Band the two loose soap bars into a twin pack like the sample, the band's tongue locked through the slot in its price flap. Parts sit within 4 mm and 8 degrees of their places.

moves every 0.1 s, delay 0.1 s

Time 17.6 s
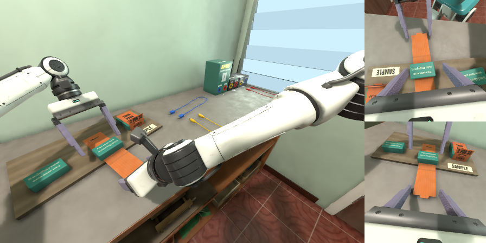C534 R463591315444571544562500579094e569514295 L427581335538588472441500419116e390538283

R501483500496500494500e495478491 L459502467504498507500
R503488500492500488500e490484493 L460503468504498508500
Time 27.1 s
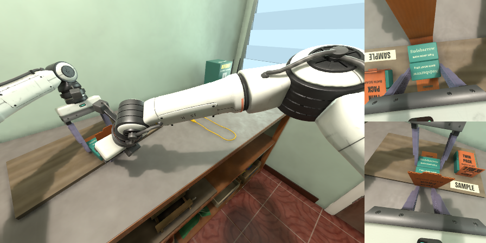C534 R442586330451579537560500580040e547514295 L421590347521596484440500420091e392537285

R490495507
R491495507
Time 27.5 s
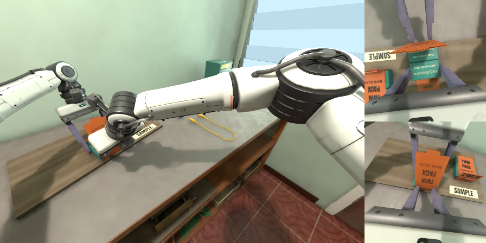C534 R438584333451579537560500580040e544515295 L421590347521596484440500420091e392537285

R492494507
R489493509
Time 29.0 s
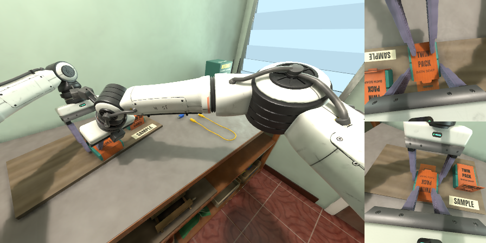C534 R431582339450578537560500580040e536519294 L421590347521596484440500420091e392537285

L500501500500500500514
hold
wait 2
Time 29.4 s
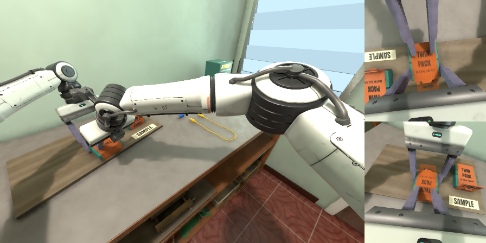C534 R431582338450578537560500580040e536519294 L421590347521596484440500420098e392537285

hold
hold
L494500504501500502500
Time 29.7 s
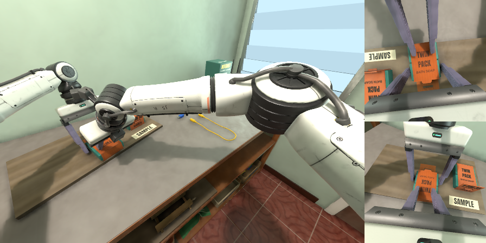C534 R431582338450578537560500580040e536519294 L421590347521596484440500420105e392537285

L482501513505500506500
L471501521508500511488
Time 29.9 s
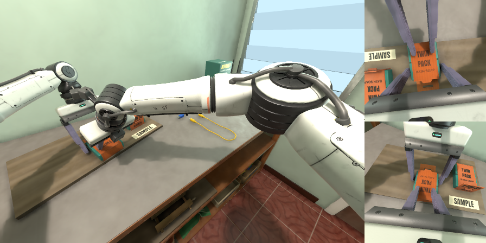C534 R431582338450578537560500580040e536519294 L420590347520597485440500420105e392537285

L465501525510500514500
L467503524510501513500
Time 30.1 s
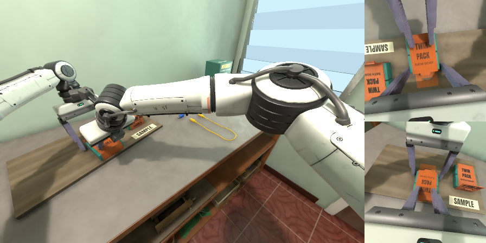C534 R431582339450578537560500580040e536519294 L414590352513599491440500420105e392535285

L476507517506500508500
L486508510
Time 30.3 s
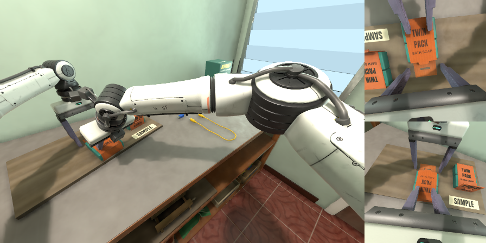C534 R431582338450578537560500580040e536519294 L406591357503600498440500420094e393535285

L494506504
hold
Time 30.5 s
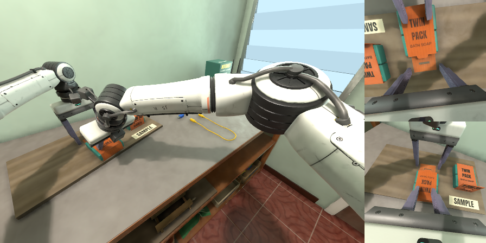C534 R431582339450578537560500580040e536519294 L404592360501600500440500420093e393535286

hold
hold
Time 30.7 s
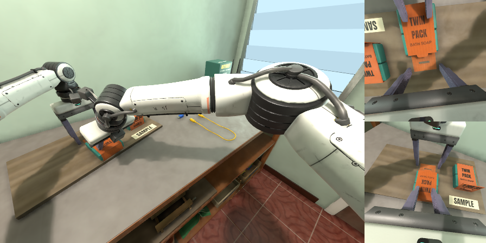C534 R431582339450578537560500580040e536519294 L403592360500600500440500420093e394535286

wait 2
R501504500 L499503501
R502504500 L499502501500501500481
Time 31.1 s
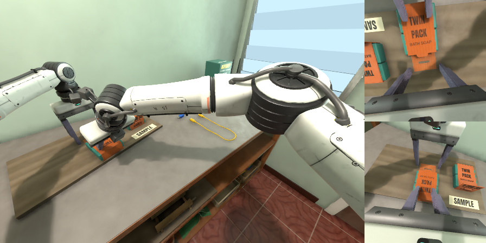C534 R431582339450578537560500580040e536519294 L403592360500600500440500420093e394535286

hold
hold
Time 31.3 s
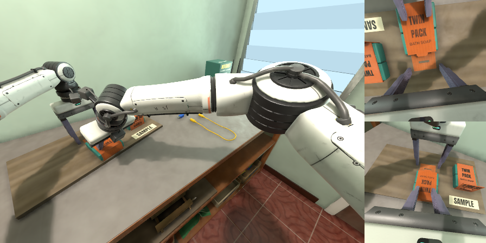C534 R431582338450578537560500580040e536518294 L403592360500600500440500420093e394535286

hold
L500501500500500500497
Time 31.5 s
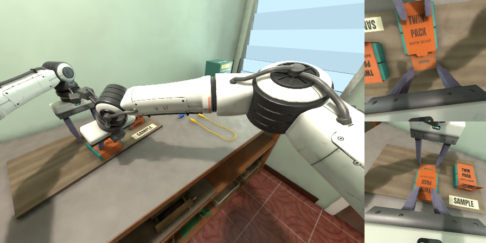C534 R431582338450578537560500580040e536518294 L403592360500600500440500420075e394535286

L501496499
L502489498500500499500
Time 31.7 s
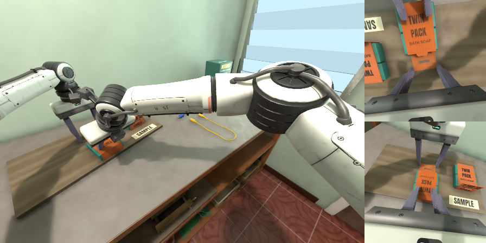C534 R431582338450578537560500580040e536518294 L403592360500600500440500420075e394535286

L505483497499500498496
R502504500 L508481495498500497508
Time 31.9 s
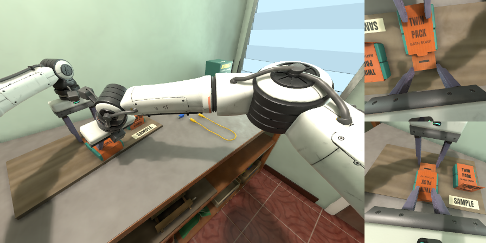C534 R431582338450578537560500580040e536518294 L403589359500600500440500420075e394534286

L511482493496500495500
L513483491495500493500
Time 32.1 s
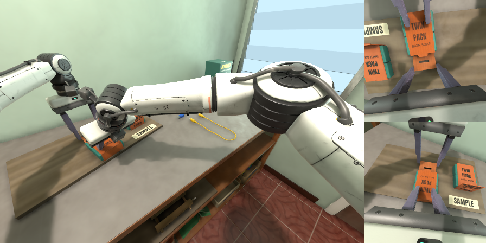C534 R431582338450578537560500580040e537518294 L405585358502600498440500420075e394532286

L515487490494500492500
L515491489494500492500
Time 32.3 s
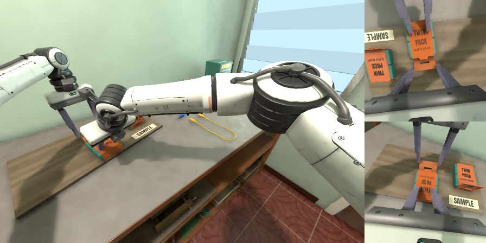C534 R431582338450578537560500580040e537518294 L407581356507600495440500420076e396531287

L515495490495501493500
L514497490496501495500e499499499
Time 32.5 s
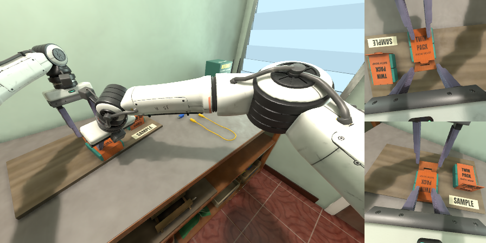C534 R431582338450578537560500580040e537518294 L410579354513599491440500420076e397530288

L512500492497500497500e497499497
L509501493499500498500
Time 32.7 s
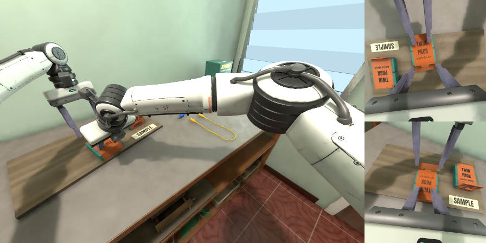C534 R431582338450578537560500580040e537518294 L413578352515598488440500420076e397530288

L508502494499500498500
L507502495
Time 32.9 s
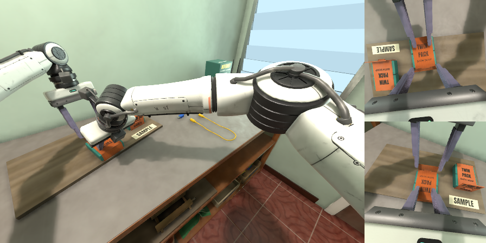C534 R431582338450578537560500580040e536518294 L415578351516598488440500420076e395530287

L505502496
L504502497
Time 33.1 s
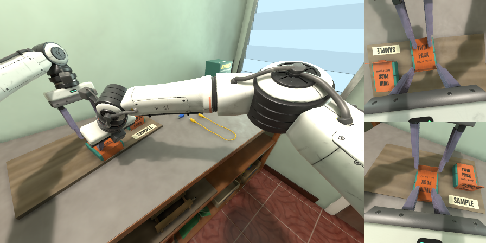C534 R431582338450579537560500580040e537518294 L415578350516598488440500420075e395530286

hold
hold
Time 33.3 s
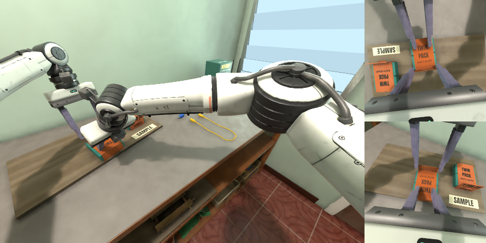C534 R431582338451579537560500580040e537518294 L416578350516598488440500420075e394530286

L500500500500500500500
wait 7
L500500500500500500520
hold
hold
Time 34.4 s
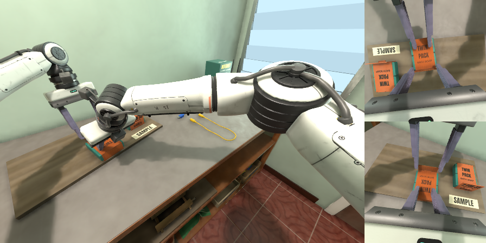C534 R431582338451579537560500580040e537518294 L416578350516598489440500420075e394530286

hold
L499501501
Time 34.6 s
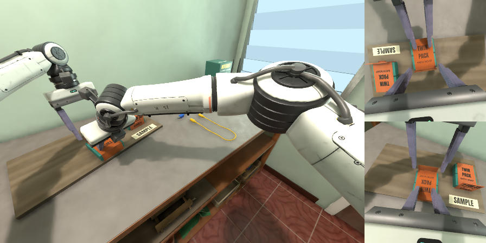C534 R431582338451579537560500580040e537518294 L416578350516598489440500420095e394530286

hold
R500501500500500500540 L500499500500500500533
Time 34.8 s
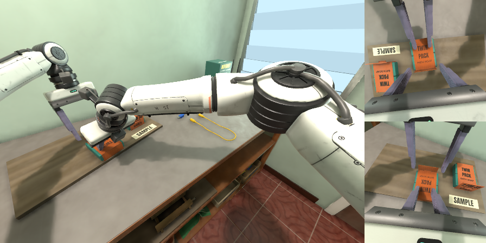C534 R431582338451579537560500580040e537518294 L416578350516598489440501420095e394530286

R503491498500500500540 L501489498499501499500
R509479493500500500540 L501477494
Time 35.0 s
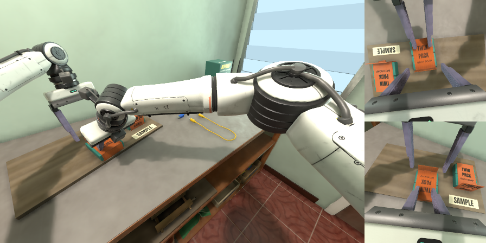C534 R431582338451579537560500580040e537518294 L416578350516598489440500420116e394530286

R518469485500500500540 L498468488e496483495
R525468479500500500540 L494466483e490477488
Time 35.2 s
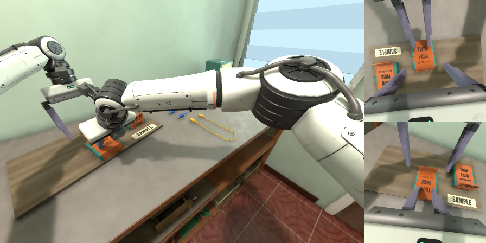C534 R433578336450579537560500580040e539515293 L416573349517598488439500420128e395528286

R527468477500500500540 L493471484e491477488
R526469478500500499540 L495480488e493484489
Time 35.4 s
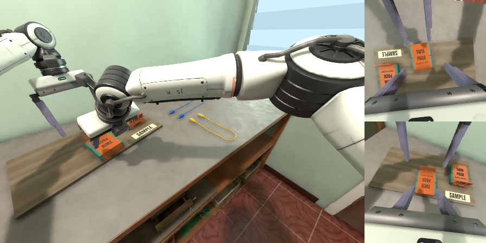C534 R438571332450578537560500580078e545509293 L415565345517598488439500420128e392523283

R522475482499500499540 L498490493
R516483486499500500540
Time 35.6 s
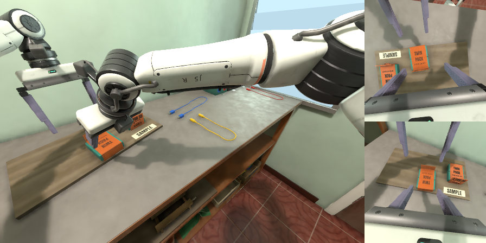C534 R444564327451578538560499580080e551504291 L413561343517598488440500420128e391520281

R508492493500500500540
R502498498500500499529
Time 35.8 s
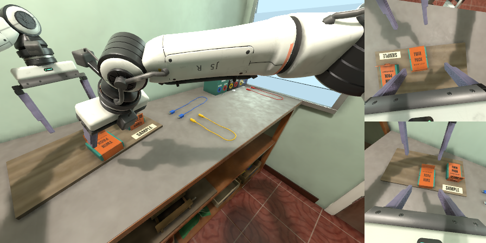C534 R448560324450579537560500580099e556501290 L413560342517598488440500420128e390519280

hold
hold
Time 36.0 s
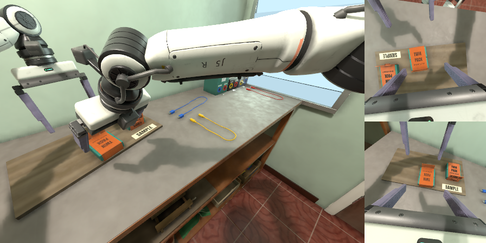C534 R448559323451579537560499580128e556501290 L413560342517598488440500420128e390519280

hold
R500500500
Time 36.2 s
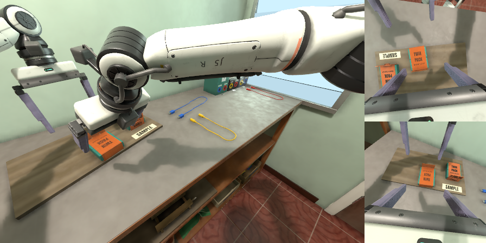C534 R448559323451579537560499580128e556501290 L413560342517598488440500420128e390519280

hold
hold
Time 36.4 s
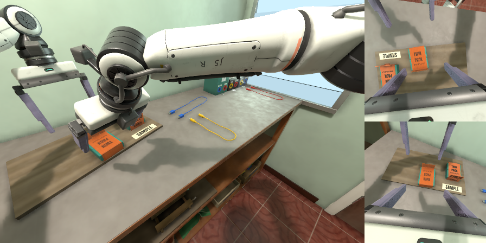C534 R448559323451579537560499580128e556501290 L413560342517598488440500420128e390519280

hold
hold
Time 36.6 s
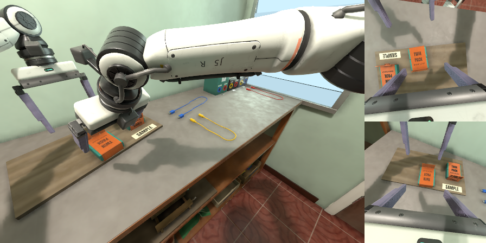C534 R448559323451579537560499580128e556501290 L413560342517598488440500420128e390519280

hold
hold
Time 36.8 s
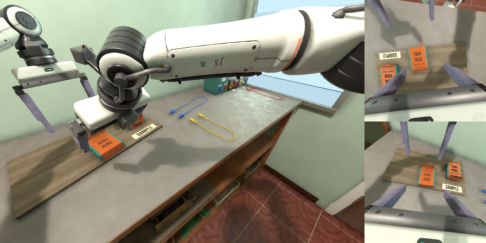C534 R448559323451579537560499580128e556501290 L413560342517598488440500420128e390519280

done
